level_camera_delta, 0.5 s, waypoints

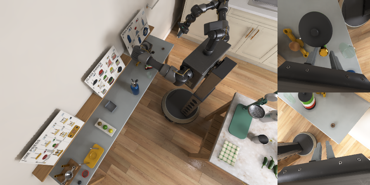R 346 1206 1150, -40 91 -14, -34 0 94, 15. L -11 1334 906, -2 100 0, 28 0 -96, 40. Base. Camera 2250, -6 92 38, 100 7 0

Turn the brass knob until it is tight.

R500500500500500500500 L569443447500500500520 B500500501
